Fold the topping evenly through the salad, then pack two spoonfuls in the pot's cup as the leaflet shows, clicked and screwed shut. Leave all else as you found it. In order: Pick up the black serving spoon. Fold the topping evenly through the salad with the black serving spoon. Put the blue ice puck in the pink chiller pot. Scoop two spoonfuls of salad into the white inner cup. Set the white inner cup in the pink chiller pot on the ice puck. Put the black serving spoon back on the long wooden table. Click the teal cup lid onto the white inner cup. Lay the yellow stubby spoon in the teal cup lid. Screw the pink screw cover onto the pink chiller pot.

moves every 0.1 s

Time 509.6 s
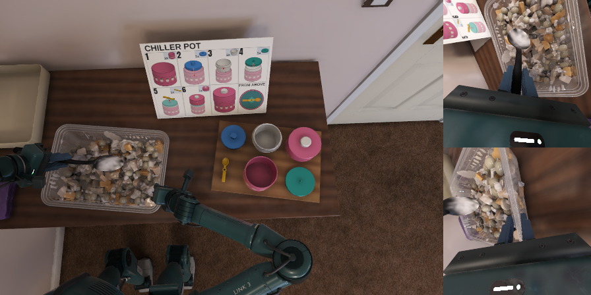C574 R450743285448577537581558494016e542676234 L388708300539585534449551431019e304682245

hold
hold
L497498505496496502500
L493495511492491506500
L488492519487486509500
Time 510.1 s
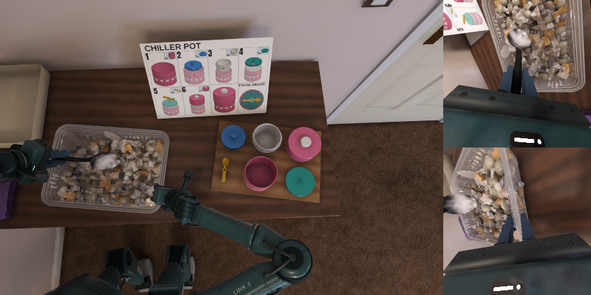C574 R450743285448577537581558494016e542676234 L386706303529590532451543424019e307679248

L485490525484482511500
L484490530482480512500
L484491533482480512500
L487498531483482510500
L492510527486485507500
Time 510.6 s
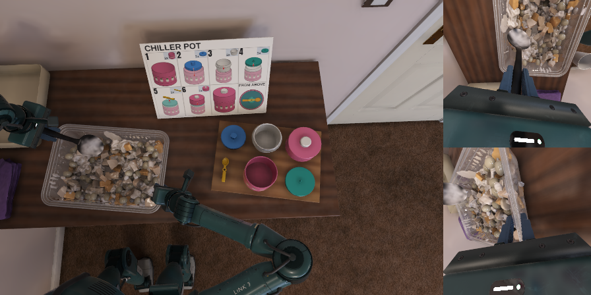C574 R450743285448577537581558494016e542676234 L379703318505600507474508404019e328669260

L497521519490489503500
L503529509495494499500
L507533502498498496500
L509533499499500493500
L510529499499500489500
